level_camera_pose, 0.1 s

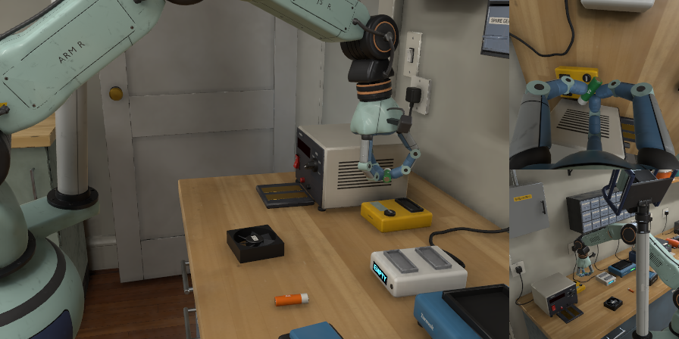R 235 305 849, 17 98 -5, -96 17 24, 10, tips 0 -19 133, 8 6 131, -8 6 131. Camera 417, 0 32 95, 100 0 0
R559576462517598495404517524010t500500500i500500500m500500500

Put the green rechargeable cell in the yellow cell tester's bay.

R567577470517599500401517500000t500503498i499498499m502497498
